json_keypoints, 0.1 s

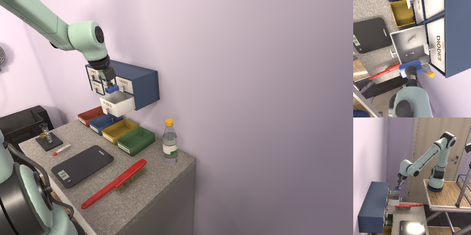R 665 259 350, 29 10 -95, 96 0 29, 0. Camera 306 -370 613, 65 56 -51, 64 -77 -2
{"arm": {"points": [631.0, 246.9, 464.7, 655.9, 259.5, 347.5, 675.0, 259.5, 353.3]}}

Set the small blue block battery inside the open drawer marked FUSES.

{"arm": {"points": [629.5, 258.9, 465.0, 654.9, 271.9, 348.0, 674.0, 271.6, 353.9]}}
